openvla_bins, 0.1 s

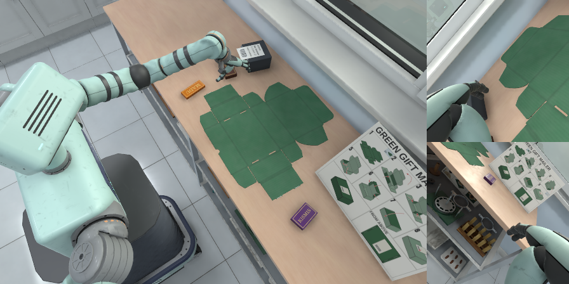R 42 578 721, 3 47 88, 84 -48 23, 81, tips 12 -31 89, 18 110 90, 3 110 91. L 79 -261 1112, -6 53 84, -89 36 -29, 81, tips 13 31 89, 18 -110 89, 3 -110 91. Base. Camera 1021, -4 -47 -88

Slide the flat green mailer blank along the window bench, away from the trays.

128 128 128 128 128 128 255 128 128 128 128 128 128 128 128 128 126 127 132 128 128 128 255 128 128 128 128 128 128 128 128 128 128 128 128
